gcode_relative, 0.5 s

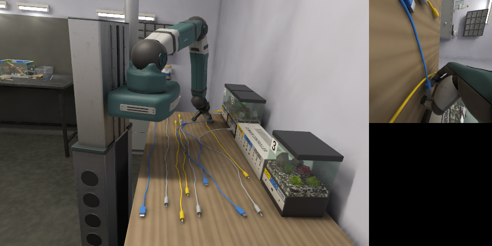R 296 566 10, 66 28 -70, -39 92 0, 4, tips 21 32 107, 18 58 109, 7 45 63. Base. Camera 278 -789 491, -10 93 -35, 99 14 8

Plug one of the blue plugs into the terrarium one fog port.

G91 G1 X-0.4 Y-1.1 Z-4.7 A0.1 B-0.1 C0.1 S0.0
M100 (thumb) -0.1 -2.0 0.9
M100 (index) -0.7 1.9 1.4
